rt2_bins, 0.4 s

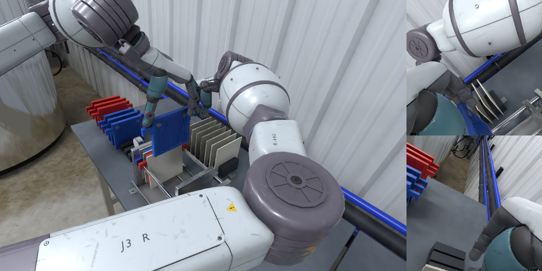R 831 86 178, 2 8 -100, 22 97 9, 4, tips 21 41 153, 24 75 154, 9 55 92. L 608 -42 309, 1 0 -100, -99 13 -1, 107, tips 22 9 153, 29 -109 155, 6 -127 154. Base. Camera 323 -443 605, 57 57 -59, 74 -66 9

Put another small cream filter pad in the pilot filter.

0 128 127 106 127 129 128 248 128 128 128 128 128 128 128 128 128 127 133 86 127 127 124 59 128 128 128 128 128 128 128 128 128 128 128 128
